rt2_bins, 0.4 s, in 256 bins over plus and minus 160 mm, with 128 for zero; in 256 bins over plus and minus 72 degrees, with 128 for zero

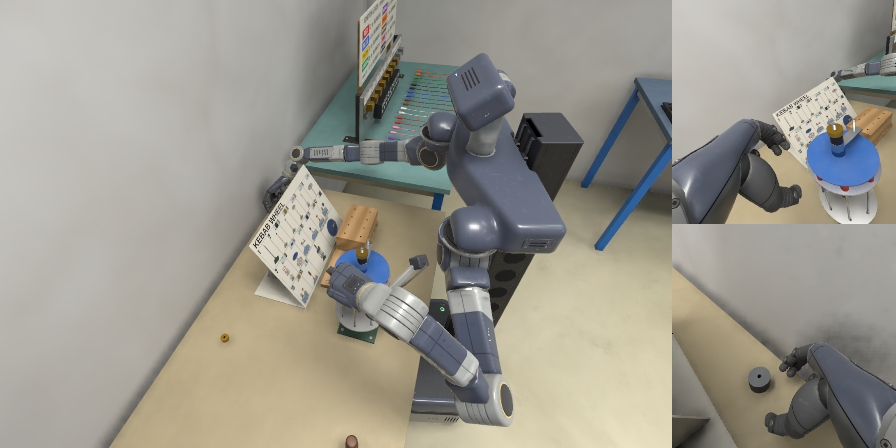R 658 -318 760, -10 49 -87, 98 20 0, 60, tips 15 9 124, 23 84 125, 6 84 125, -10 40 66, -22 39 60. L 333 291 1090, 0 -42 -91, -79 55 -25, 50, tips 14 -14 124, 24 -79 126, 6 -80 125, -10 -40 66, -21 -39 60. Base. Camera 319 757 1753, 7 -71 -71, -100 -6 -4

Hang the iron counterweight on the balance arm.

0 134 157 116 128 128 128 95 128 128 128 128 128 128 128 128 128 128 128 128 128 128 128 128 128 128 128 128 128 122 128 128 128 128 128 128 128 128 128 128 128 128 128 128 128 128 128 128
